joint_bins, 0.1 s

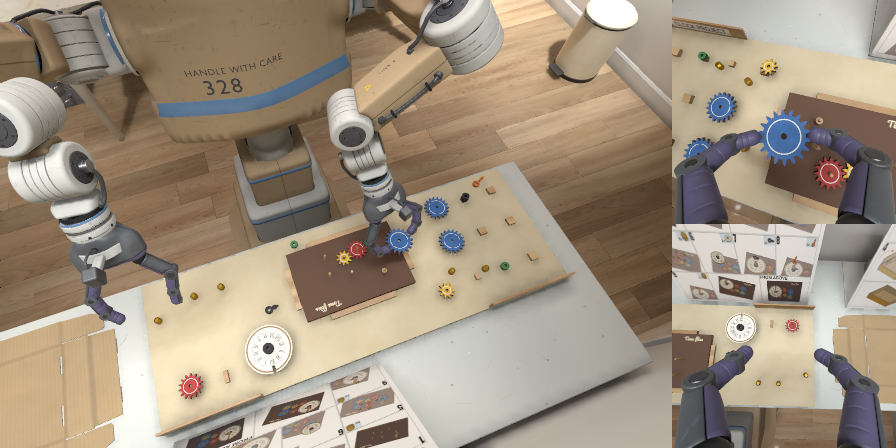R joints 137 40 -121 121 -66 0 -103, 457 -278 1069, 50 0 -87, 0 -100 0, 72, tips 0 -44 146, 0 44 147. L joints 111 4 -124 112 -73 -17 -57, 439 181 915, 48 21 -85, 30 -95 -6, 49, tips 0 33 133, 0 -33 132. Torso joints 498. Base. Camera 700 -41 1651, -42 13 -90, 34 94 -2

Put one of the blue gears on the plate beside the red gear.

128 128 128 128 128 128 128 146 128 128 128 128 128 128 126 124 129 126 130 126 121 70 128 128 128 128 128 128 128 128 128 128
